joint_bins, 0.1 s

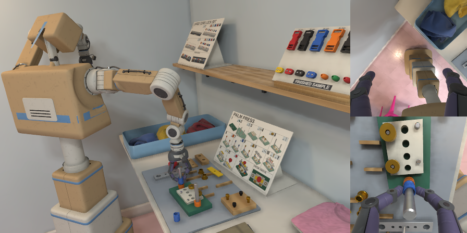R joints 73 102 -128 114 -37 -16 -40, 102 -532 845, 0 0 -100, -68 73 0, 20, tips 0 -17 146, 0 19 146. L joints 139 11 -112 86 -84 48 -112, 377 159 1252, 0 0 -100, 0 -100 0, 126, tips 0 75 146, 0 -74 147. Torso joints 602. Base. Camera -887 -1043 1497, 85 43 -30, 42 -90 -10

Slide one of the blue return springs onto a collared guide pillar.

128 128 128 128 128 128 128 11 128 125 129 128 133 130 128 128 128 128 128 128 128 255 128 128 128 128 128 128 128 128 128 128
